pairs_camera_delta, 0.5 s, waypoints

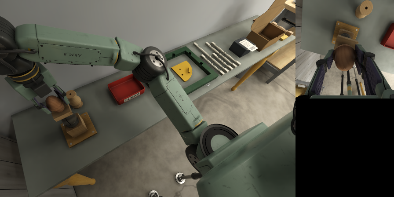R -311 17 478, -8 53 84, 63 -63 45, 47. Base. Camera 690, 8 -53 -85

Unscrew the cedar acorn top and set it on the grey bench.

position x=+0 y=-1 z=-1 rotation rx=+4.7 ry=-31.0 rz=-50.1 grip=-9 | base forward=+0 left=+0 turn_left=+0.0
